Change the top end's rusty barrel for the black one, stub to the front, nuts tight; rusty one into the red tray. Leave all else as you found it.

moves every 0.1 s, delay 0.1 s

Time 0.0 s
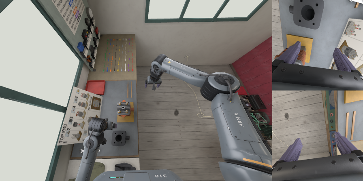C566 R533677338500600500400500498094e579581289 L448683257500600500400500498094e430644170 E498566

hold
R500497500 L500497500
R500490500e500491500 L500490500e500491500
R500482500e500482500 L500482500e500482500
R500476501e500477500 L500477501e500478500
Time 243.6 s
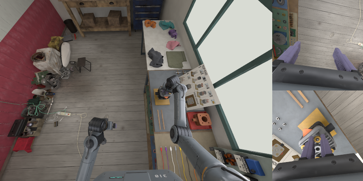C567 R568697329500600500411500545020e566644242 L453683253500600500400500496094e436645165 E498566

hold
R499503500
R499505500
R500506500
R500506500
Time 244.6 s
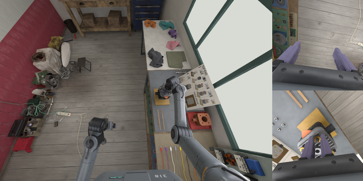C567 R568700329500600500411500545020e567644242 L453683253500600500400500496094e436645165 E498566

hold
hold
hold
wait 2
R500489500500499500500
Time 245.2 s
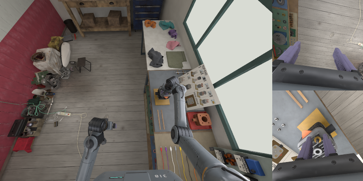C567 R568700328500600500411500545031e567644241 L453683253500600500400500496094e436645165 E498566

R502480499500497500495
R509480492500495500500
R518485482500494500500
R529492470500492500500e487506484
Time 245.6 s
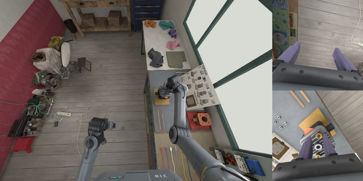C567 R570694327500600500409500542031e564644241 L453683253500600500400500496094e436645165 E498566

R539497462500491500500
R543504458499491500500
R542512458499490500500
R538524462500489500500
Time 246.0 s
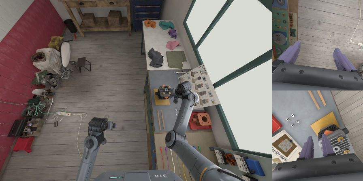C567 R585692312499600500404499530026e559647232 L453683253500600500400500496094e436645165 E498566

R534536466500489499500
R528546473499490499500
R523552479500490500500
R519554482500490500500
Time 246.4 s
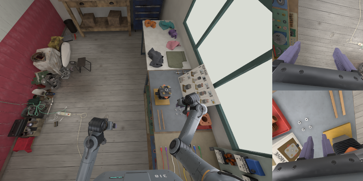C567 R601707297500600500401500514026e568651221 L453683253500600500400500496094e436645165 E498566

R517555482500491500500
R515552484501492500500
R513546486501493500500
R508534492
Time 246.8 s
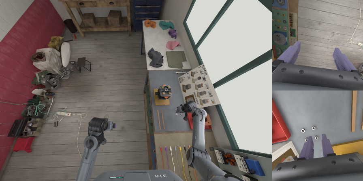C567 R608731290500600499400500499026e589649212 L453683253500600500400500496094e436645165 E498566

R503521498501498500500
R500510500
R500503500500500500500
hold
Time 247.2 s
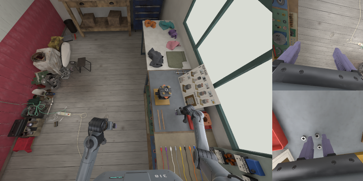C567 R611741288500600500400500495026e594647212 L453683253500600500400500496094e436645165 E498566

hold
R500506501
R501512501
R501513501
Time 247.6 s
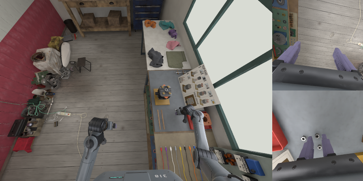C567 R611742288500600500400500495026e594647213 L453683253500600500400500496094e436645165 E498566

R501512501
R501511500
R500508500
hold
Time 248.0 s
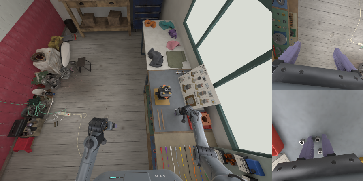C567 R611748288500600500400500495026e595646216 L453683253500600500400500496094e436645165 E498566

R500501500
R500500500500500500474
hold
hold
hold
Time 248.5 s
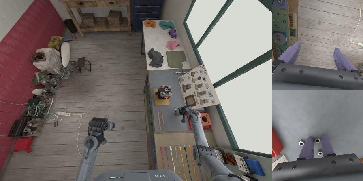C567 R611749288500600500400500495026e595646216 L453683253500600500400500496094e436645165 E498566

hold
hold
hold
hold
R500490501500491500500
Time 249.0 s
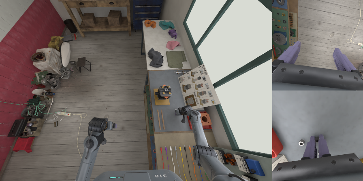C567 R611749288500600500400500495012e595646216 L453683253500600500400500496094e436645165 E498566

R499478502500480500500
R498463507500467500500
R495452512500456501500
R494446515500450501500
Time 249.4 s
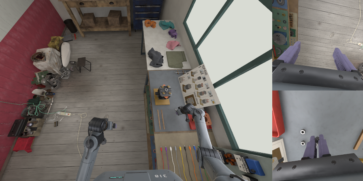C567 R610737290500600500409500459012e598645214 L453683253500600500400500496094e436645165 E498566

R494448514499450500500
R495459511499461500500
R496470510500472500500e519486518
R496476509500477500500e540472518
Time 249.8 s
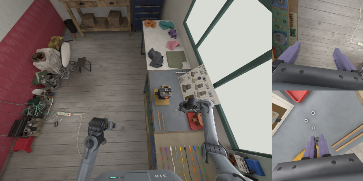C567 R607717295500600501453501412012e604642220 L453683253500600500400500496094e436645165 E498566

R498476508499478500500e547463519
R497473508499474501500e542459522
R492466515499463501500e536454530
R489462522499453501500e528451538
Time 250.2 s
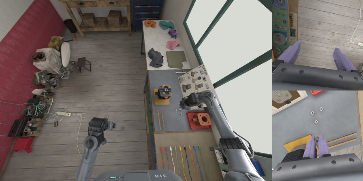C567 R605706299501600501490501400012e621628228 L453683253500600500400500496094e436645165 E498566

R487466529499449501500e515455542
R483475534499449501500e502462545
R480484541500449501500e490467548
R478490547501449500500e480469551
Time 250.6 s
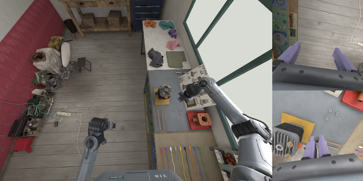C567 R598693312500600500562500422012e628609246 L453683253500600500400500496094e436645165 E498566

R476496550501449500500e469473552
R476499551501449500500e459482549
R477500549501451500500
R479500543501456500500
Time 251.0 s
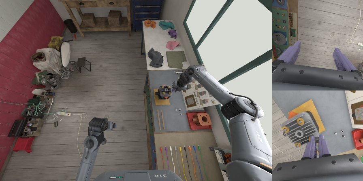C567 R588691334499600500599501487012e614598268 L453683253500600500400500496094e436645165 E498566

R484501532501467499500
R490503520501479499500
R496509508500490500500
R500510502500496500500
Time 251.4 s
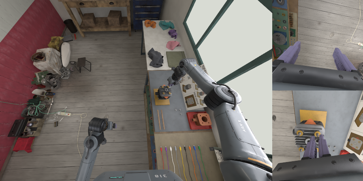C567 R582692346500600500595500530012e596595279 L453683253500600500400500496094e436645165 E498566

R500507499
hold
R500500500
hold
R500501500
R500505500
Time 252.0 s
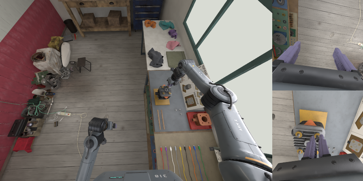C567 R582695346500600500595500532012e593596280 L453683253500600500400500496094e436645165 E498566

R500508500
R500508500
R501507501
hold
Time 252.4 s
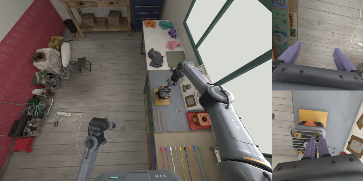C567 R582697346500600500595500532012e591598280 L453683253500600500400500496094e436645165 E498566

hold
R500501501500523499500
R500501501500547499500
R500501501500555500500
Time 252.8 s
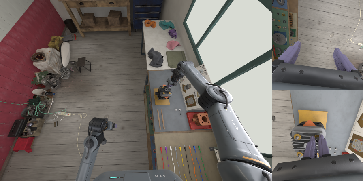C567 R582698346500600500598500519012e590598280 L453683253500600500400500496094e436645165 E498566

R501501501500555500500
R501501501500555500500
R501501501500556500500
R501501501500556500500
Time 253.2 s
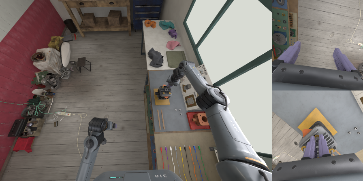C567 R582698346500600500581500441012e589601279 L453683253500600500400500496094e436645165 E498566

R501501501500555499500
R501501501500556499500
R501501500500556500500
R502501500500555500500
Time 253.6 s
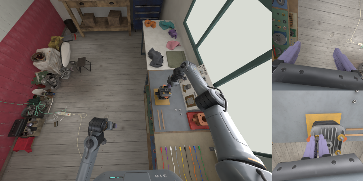C567 R581698346500600500510500401012e589603279 L453683253500600500400500496094e436645165 E498566

R501501500500555500500
R501501500500556499500
R501501500500556500500
R501501499500556500500
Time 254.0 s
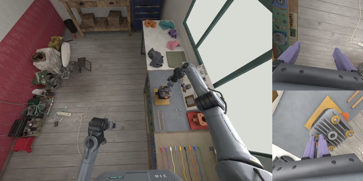C567 R581698346500600500433500426012e589605277 L453683253500600500400500496094e436645165 E498566

R501501499500555500500
R501501499500555500500
R500501499499555500500
R500501499500555500500
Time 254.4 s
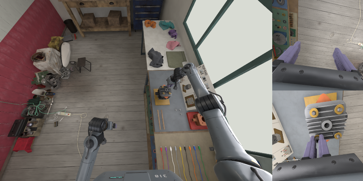C567 R582698346500600500400500500012e590608275 L453683253500600500400500496094e436645165 E498566

R500501499500555500500
R500501499500555500500
R500501499500554500500
R500501499500554500500
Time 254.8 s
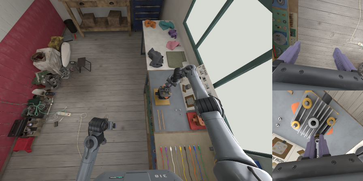C567 R582698346500600500433500574012e590612273 L453683253500600500400500496094e436645165 E498566

R499501500500555501500
R499501500500555501500e494517490
R498501501500555500500e487528483
R499501501500554500500e480534477
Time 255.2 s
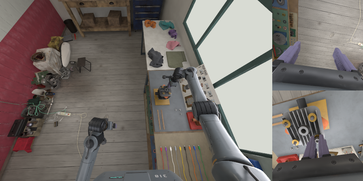C567 R582698346500600500510500600012e588617270 L453683253500600500400500496094e436645165 E498566

R499501501501554500500e475533475
R499501501501554500500
R499501501501553501500
R500501501501552501500
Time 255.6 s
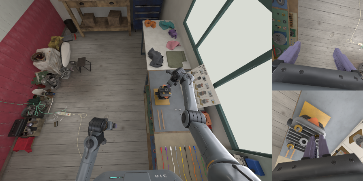C567 R582698346501600499580500561012e579630260 L453683253500600500400500496094e436645165 E498566

R500501501501550500510
R500501501500537500500
R500501501500519500500
R500501501501507500500
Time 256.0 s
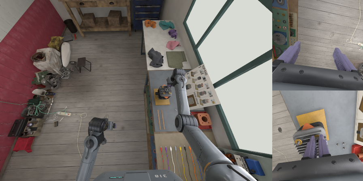C567 R582698346500600499600500495012e572634257 L453683253500600500400500496094e436645165 E498566

hold
hold
hold
hold
R500500500500477500500
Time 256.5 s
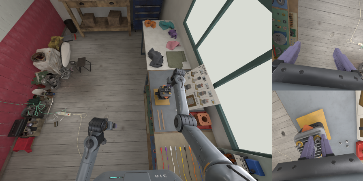C567 R582699346500600500599500489022e571634257 L453683253500600500400500496094e436645165 E498566

R500500500500454500500e499500501
R501500500500446500500
R499500501500445500500
R501500500500445500500
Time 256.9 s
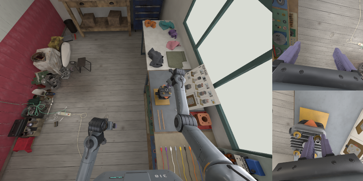C567 R582698346500600500586500552022e571634257 L453683253500600500400500496094e436645165 E498566

R500500500500446500500
R500500500500446500500
R500500500500446501500
R500500500500446501500
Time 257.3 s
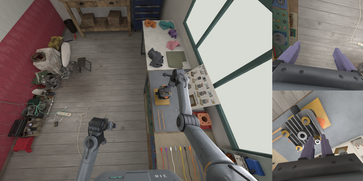C567 R582699346500600500519500598022e574634257 L453683253500600500400500496094e436645165 E498566

R500500500500446500500e512492508
R500499500500446500500
R501499500500446501500
R500500500499446501500
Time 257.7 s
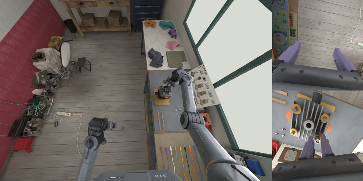C567 R582698346500600500441500580022e579631260 L453683253500600500400500496094e436645165 E498566

R500500500500446500500
R500499501500446500500
R500500500499446500500
R500500500500446501500
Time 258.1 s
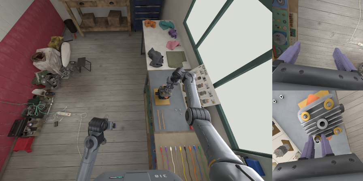C567 R582698346500600500401500510022e584625264 L453683253500600500400500496094e436645165 E498566

R500500500500446501500
R501500500500446500500
R500499500500446500500
R500500499500446500500
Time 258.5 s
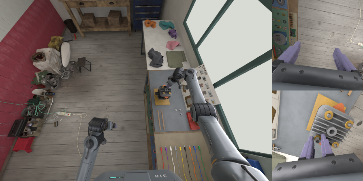C567 R582698346500600500425500434022e588618269 L453683253500600500400500496094e436645165 E498566

R500500500500446500500
R500500501500446500500
R500500500500446500500
R500500500500445500500
